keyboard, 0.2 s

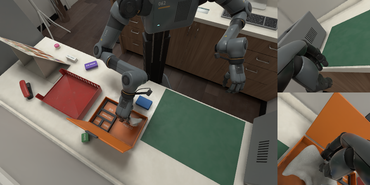R -92 672 201, -1 100 -4, -47 -4 -88, 0, tips 15 42 121, 25 59 125, 6 59 126, -13 52 121. L 458 672 357, 2 98 -18, -12 18 98, 27, tips 17 -25 123, 25 -68 124, 6 -69 125, -15 -69 121. Base. Camera 800, -5 89 45, 100 5 0

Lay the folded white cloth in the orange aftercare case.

R> a3 f23 s6 k1 j1 x1
